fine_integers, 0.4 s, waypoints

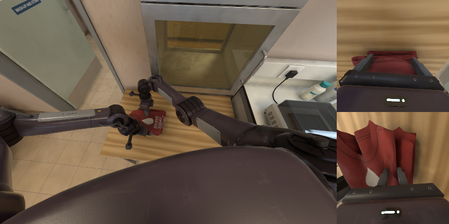R 535 20 79, -20 9 -97, 90 -38 -22, 25. L 407 80 84, 22 -11 -97, 47 88 1, 110. Base. Camera 122 -16 741, 50 -13 -86, -26 -97 0
53492,1970,7919,-24576,-16217,1788,2535,40656,7991,8438,7075,28080,-807,10975,0,0,0

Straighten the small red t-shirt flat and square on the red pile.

53132,2090,7914,-24653,-16103,1801,1817,40658,7985,8436,7075,28081,-812,10974,-7,-4,1
